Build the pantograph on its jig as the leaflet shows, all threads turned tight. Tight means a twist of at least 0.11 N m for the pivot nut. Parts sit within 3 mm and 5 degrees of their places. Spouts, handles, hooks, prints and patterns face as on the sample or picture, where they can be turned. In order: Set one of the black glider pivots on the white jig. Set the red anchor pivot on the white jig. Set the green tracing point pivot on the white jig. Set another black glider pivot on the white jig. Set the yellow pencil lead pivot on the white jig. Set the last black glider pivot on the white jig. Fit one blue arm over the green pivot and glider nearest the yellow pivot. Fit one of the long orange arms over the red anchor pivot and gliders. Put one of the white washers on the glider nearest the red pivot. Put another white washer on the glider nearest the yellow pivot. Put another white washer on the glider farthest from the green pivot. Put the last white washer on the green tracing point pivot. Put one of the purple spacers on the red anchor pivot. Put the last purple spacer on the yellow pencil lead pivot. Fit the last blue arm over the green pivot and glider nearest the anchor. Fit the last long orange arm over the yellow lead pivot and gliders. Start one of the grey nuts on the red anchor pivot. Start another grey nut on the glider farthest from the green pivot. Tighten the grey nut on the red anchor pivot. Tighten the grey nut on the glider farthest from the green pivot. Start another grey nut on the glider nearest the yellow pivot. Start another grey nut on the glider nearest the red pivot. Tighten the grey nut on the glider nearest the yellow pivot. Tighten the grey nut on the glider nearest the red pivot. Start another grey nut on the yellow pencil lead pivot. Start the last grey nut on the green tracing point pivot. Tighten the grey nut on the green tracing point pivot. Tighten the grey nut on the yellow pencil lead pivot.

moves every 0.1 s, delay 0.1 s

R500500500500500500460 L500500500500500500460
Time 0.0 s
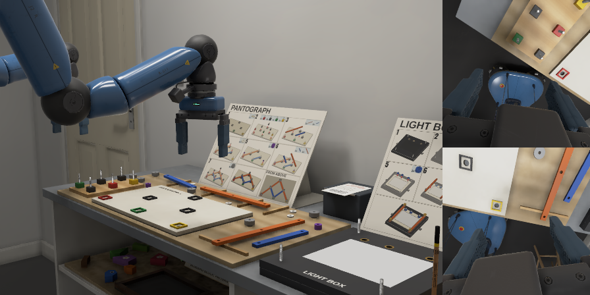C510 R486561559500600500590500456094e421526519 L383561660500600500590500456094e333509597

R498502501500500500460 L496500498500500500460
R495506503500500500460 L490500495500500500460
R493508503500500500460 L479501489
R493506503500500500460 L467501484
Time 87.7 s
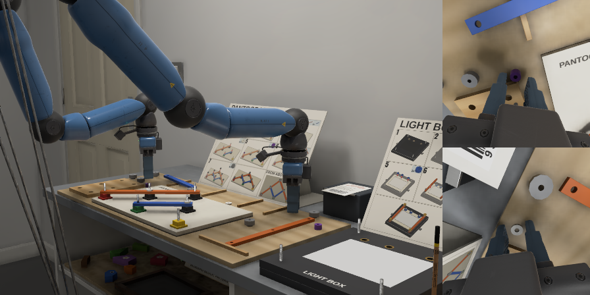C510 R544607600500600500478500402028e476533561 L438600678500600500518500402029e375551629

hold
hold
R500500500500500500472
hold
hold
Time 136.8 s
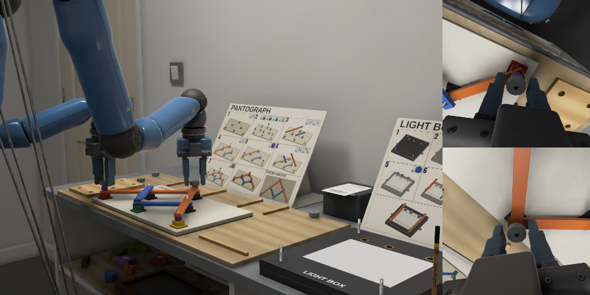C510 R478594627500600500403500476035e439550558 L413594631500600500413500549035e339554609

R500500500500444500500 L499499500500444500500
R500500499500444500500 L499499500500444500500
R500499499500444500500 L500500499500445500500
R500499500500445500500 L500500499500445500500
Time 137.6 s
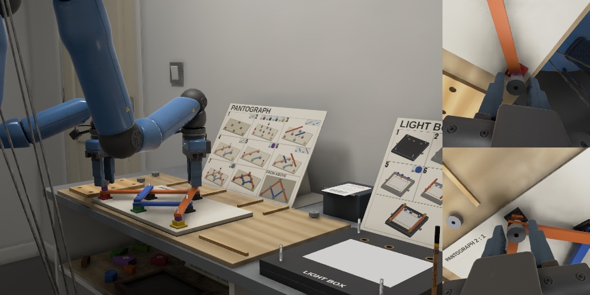C510 R478594627500600500536500407035e439550558 L413594631500600500462500407035e338554609

R500499500500445500500 L500500500500444500500
R500500500500445500500 L500500500500444500500
R500500500500444500500 L500499500500445500500
R500500500500444500500 L500499499500445500500
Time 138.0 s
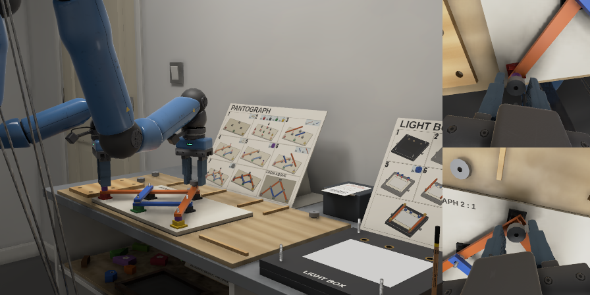C510 R478594627500600500593500464035e439550558 L413594631500600500544500410035e338554609

R500500500500445499500 L500500499500445500500
R499500500500445499500 L500500500500444500500
R499499500500444500500 L500500500500444500500
R500499500500444500500 L500500500500445500500
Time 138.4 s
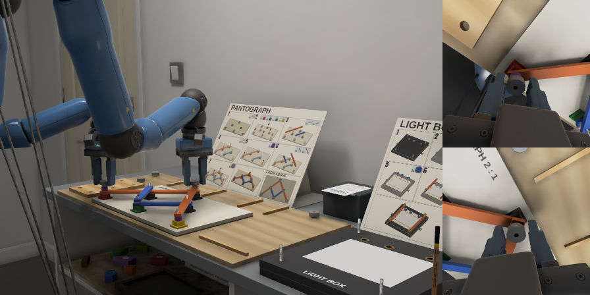C510 R478594627500600500589500546035e439550558 L413594631500600500596500473035e339554609

R500500500500444500500 L500500500500445500500
R500500499500444500500 L500500500500444500500
R500499500500445500500 L500500500500444500500
R500500500500445499500 L500499500500444500500
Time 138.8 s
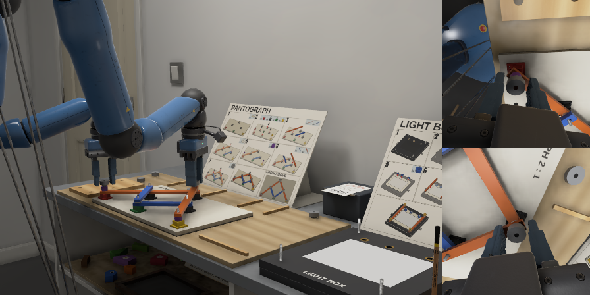C510 R478594627500600500524500597035e439550558 L413594631500600500584500554035e339554609

R500500500500448499465 L500499500500448500465
R500500500500467500500 L500500500501467500500
R500499500500487500500 L500500500501487500500
R500500499500497500500
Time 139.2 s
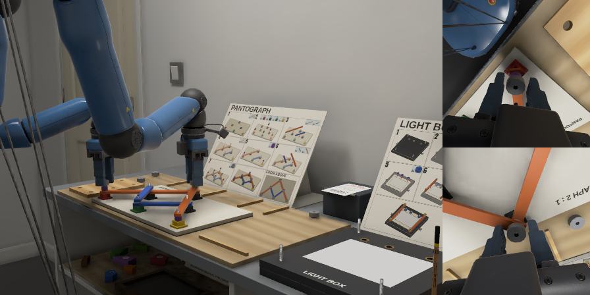C510 R478594627500600500457500590035e439550558 L413594631500600500530500595035e339554609

hold
R500500500
hold
hold
hold
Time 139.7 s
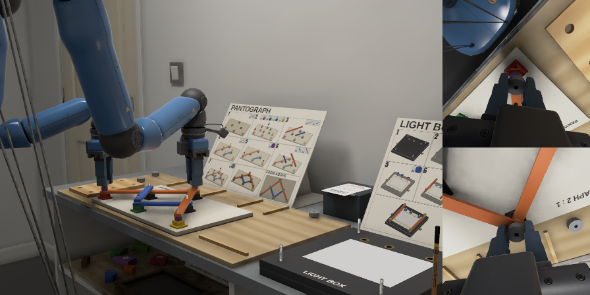C510 R478594627500600500454500589025e439550558 L413594631500600500528500596025e339554609

R500500500500523500500 L500500499500523500500
R500500500500547500500 L500500499500547500500
R500500500500555500500 L500500500499555500500
R500500500500555500500 L500500500499555500500
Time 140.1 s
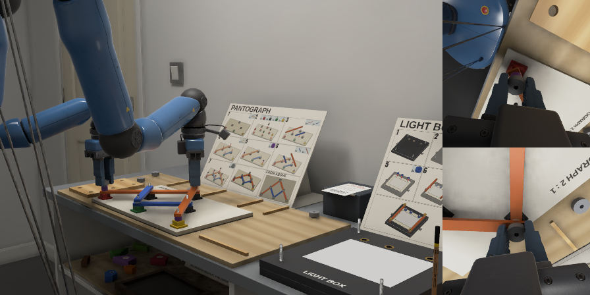C510 R478594627500600500497500600025e439550558 L413594631500600501567500575025e339554609

R500500500500556500500 L500500500500555500500
R500500500500556500500 L500500500500556500500
R500500500500556500500 L500500500500556500500
R500500500500556500500 L500500500500556500500
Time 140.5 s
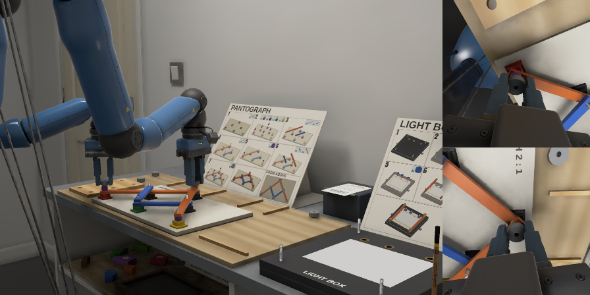C510 R478594627500600500565500576025e439550558 L413594631500600500599500511025e339554609

R500500500500555500500 L500500500500556500500
R500500500500555500500 L500500500500555500500
R500500500500556500500 L500500500500555500500
R500500500500556500500 L500500500500556500500
